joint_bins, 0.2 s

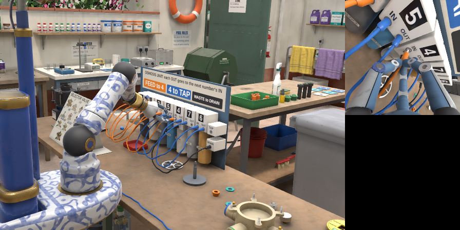R joints -19 47 31 85 81 -55 -7, 682 300 214, 84 -14 -53, 11 -90 42, 2, tips 0 -8 147, 6 4 145, -8 7 148. Torso joints 515. Base. Camera -477 -1169 741, 61 75 -26, 78 -62 4

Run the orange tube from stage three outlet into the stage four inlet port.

128 130 128 124 129 129 125 0 128 128 128 128 128 128 128 128 128 128 128 128 128
